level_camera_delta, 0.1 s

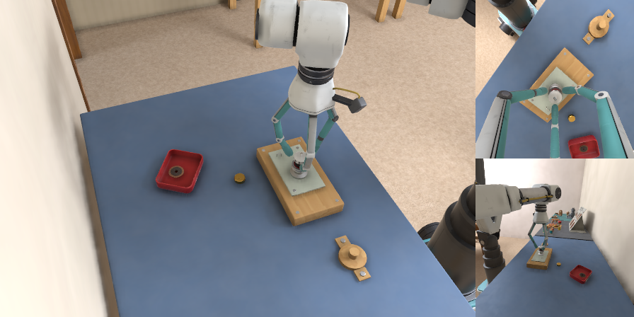R 131 675 611, 0 100 0, -86 0 -51, 37, tips 0 -25 199, 22 12 199, -22 13 199. Camera 759, 0 75 67, 100 0 0

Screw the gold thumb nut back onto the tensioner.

R499499500500500500502t500498500i501501500m499500500
